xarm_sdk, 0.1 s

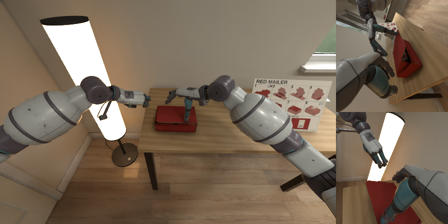R 717 -47 960, 6 30 -95, 71 66 25, 119, tips 21 -13 152, 30 128 154, 6 129 155. L 751 156 961, 58 2 -81, -16 98 -9, 30, tips 21 -33 153, 30 -83 154, 5 -84 154. Base. Head 0 43. Camera 214 0 1410, 73 0 -68, 0 -100 0
right.set_servo_cartesian([717.3, -46.6, 960.2, 165.5, -10.0, 135.4])
right.set_gripper_position(850)
right.move_thumb(20.8, -13.2, 152.0)
right.move_index(30.0, 127.6, 154.3)
right.move_middle(5.7, 128.7, 154.8)
left.set_servo_cartesian([750.8, 155.7, 961.0, -173.7, 35.3, -166.9])
left.set_gripper_position(217)
left.move_thumb(21.2, -32.6, 153.3)
left.move_index(29.8, -83.1, 154.2)
left.move_middle(5.5, -83.7, 154.2)
base.move(0.0, 0.0, 0.0)
head.move(0.0, 43.0)

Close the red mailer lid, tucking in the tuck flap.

right.set_servo_cartesian([710.2, -43.2, 935.5, 166.7, -10.1, 134.9])
right.move_thumb(21.9, -12.8, 151.8)
right.move_index(30.2, 128.8, 153.9)
right.move_middle(5.8, 128.9, 154.8)
left.set_servo_cartesian([779.7, 131.1, 956.5, -175.9, 25.5, -168.4])
left.set_gripper_position(219)
left.move_thumb(21.0, -32.8, 153.5)
left.move_index(29.8, -83.3, 154.0)
left.move_middle(5.5, -84.0, 154.4)
head.move(0.0, 43.1)
